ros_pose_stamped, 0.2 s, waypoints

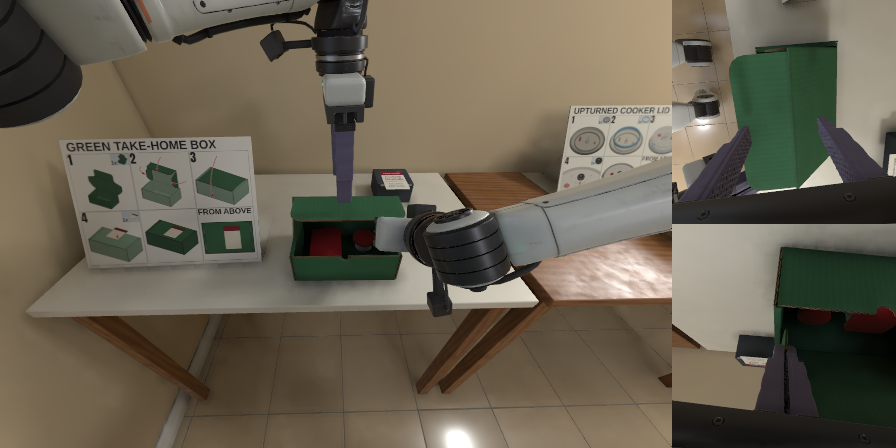R 518 -102 131, 80 4 -60, -2 100 4, 2. L 516 12 241, 2 -3 -100, 99 13 1, 83. Base. Head 3 40. Camera 155 4 443, 76 4 -64, 5 -100 0
right_pose: {position: {x: 0.5184, y: -0.1022, z: 0.1311}, orientation: {x: 0.001, y: 0.894, z: 0.022, w: 0.447}}
right_gripper: {position: 0.0019}
left_pose: {position: {x: 0.5157, y: 0.0122, z: 0.2414}, orientation: {x: 0.659, y: 0.752, z: -0.004, w: 0.015}}
left_gripper: {position: 0.0826}
base: {forward: 0.0000, left: 0.0000, turn_left: 0.000}
head: {pan: 0.051, tilt: 0.700}

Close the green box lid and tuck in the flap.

right_pose: {position: {x: 0.5186, y: -0.1021, z: 0.1298}, orientation: {x: 0.002, y: 0.898, z: 0.023, w: 0.439}}
right_gripper: {position: 0.0000}
left_pose: {position: {x: 0.5183, y: 0.0023, z: 0.2245}, orientation: {x: 0.663, y: 0.749, z: 0.000, w: 0.017}}
left_gripper: {position: 0.0828}
base: {forward: -0.0002, left: 0.0000, turn_left: 0.001}
head: {pan: 0.049, tilt: 0.700}
